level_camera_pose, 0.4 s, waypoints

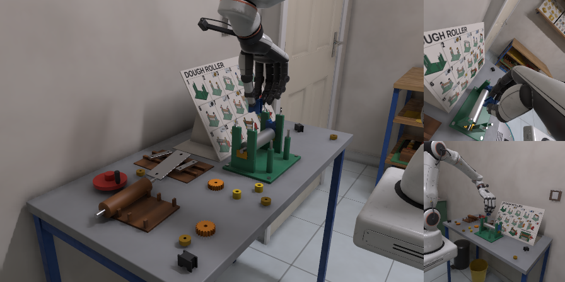R 124 284 1018, 1 100 1, 58 -1 81, 14, tips 21 48 176, 30 83 178, 6 84 178, -18 78 173, -39 81 155. Base. Camera 496, 0 38 93, 100 -1 0
R531571504501600501558499581014t500500500i500500500m500500500r500500500l500500500 B500500500

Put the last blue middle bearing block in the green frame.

R523576494498600499559502581000t501513496i499492497m500495498
